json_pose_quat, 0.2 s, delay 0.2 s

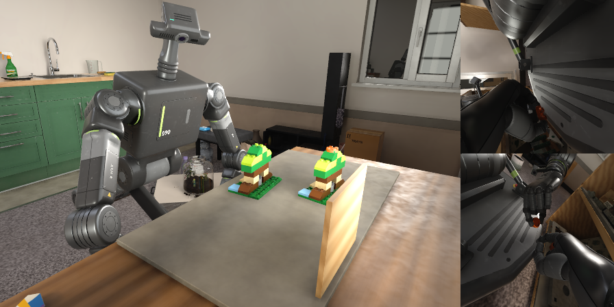R 240 -121 280, -4 9 -100, 5 100 8, 0, tips 33 78 94, 28 109 122, 5 41 64, -10 37 59, -22 38 55. L 204 9 285, 56 -39 -73, 57 82 0, 15, tips 15 -26 124, 15 -68 125, 6 -45 63, -10 -43 56, -22 -42 51. Base. Camera 880 -691 1117, -57 76 -31, 80 60 1
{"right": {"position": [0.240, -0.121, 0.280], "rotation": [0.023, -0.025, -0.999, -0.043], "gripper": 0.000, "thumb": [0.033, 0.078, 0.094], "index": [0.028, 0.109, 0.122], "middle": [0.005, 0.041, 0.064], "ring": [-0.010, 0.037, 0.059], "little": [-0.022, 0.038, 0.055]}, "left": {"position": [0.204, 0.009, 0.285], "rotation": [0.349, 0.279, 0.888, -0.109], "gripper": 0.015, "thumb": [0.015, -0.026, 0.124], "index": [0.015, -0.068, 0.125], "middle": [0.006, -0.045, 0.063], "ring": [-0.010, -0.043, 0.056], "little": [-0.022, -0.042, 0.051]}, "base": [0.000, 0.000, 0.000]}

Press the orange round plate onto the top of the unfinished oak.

{"right": {"position": [0.243, -0.121, 0.290], "rotation": [0.020, -0.024, -0.998, -0.046], "index": [0.028, 0.110, 0.121]}, "left": {"position": [0.207, 0.009, 0.294], "rotation": [0.351, 0.279, 0.887, -0.108], "gripper": 0.000, "thumb": [0.016, -0.036, 0.122], "index": [0.016, -0.058, 0.123], "middle": [0.007, -0.045, 0.063], "ring": [-0.010, -0.043, 0.055], "little": [-0.021, -0.041, 0.051]}}
